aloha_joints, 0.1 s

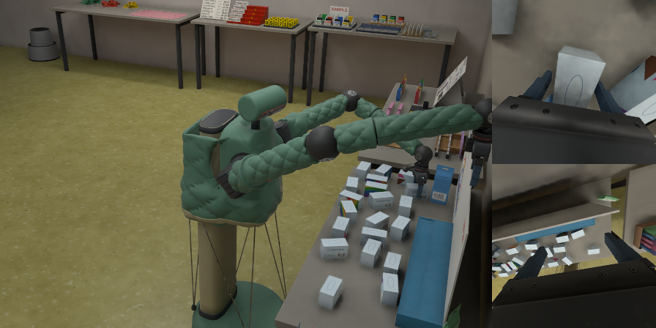R joints 132 24 -125 49 -52 104 18, 941 -306 581, 0 0 -100, 0 -100 0, 110. L joints 110 66 -124 99 -85 73 -132, 757 520 38, 0 0 -100, -32 95 0, 80. Torso joints 601. Base. Camera 826 -1901 1334, -35 82 -46, 92 39 1
[1.911, 1.151, -2.161, 1.725, -1.480, 1.265, -2.299, 0.73, 2.299, 0.416, -2.175, 0.859, -0.912, 1.810, 0.321, 1.00, 0.601, 0.000, 0.000, 0.000]

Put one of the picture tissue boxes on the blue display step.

[1.908, 1.152, -2.161, 1.725, -1.482, 1.262, -2.299, 0.73, 2.299, 0.416, -2.175, 0.859, -0.912, 1.810, 0.321, 1.00, 0.601, 0.000, 0.000, 0.000]
